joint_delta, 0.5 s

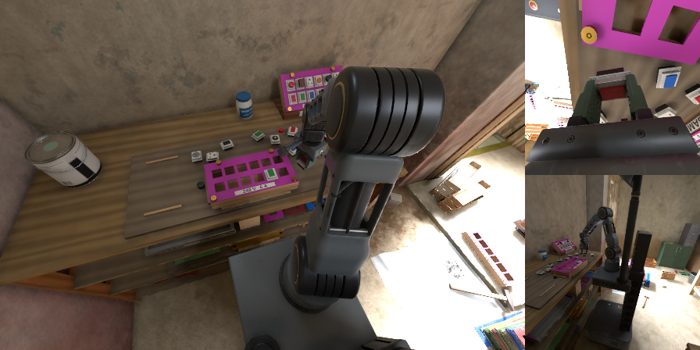R joints 21 13 123 0 44 -131, 404 -134 117, 1 -1 -100, 94 35 1, 36. Torso joints 510. Base. Camera 9 145 677, 55 -17 -82, -30 -96 0

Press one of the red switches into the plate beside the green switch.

R384456513505534824464 B500500500
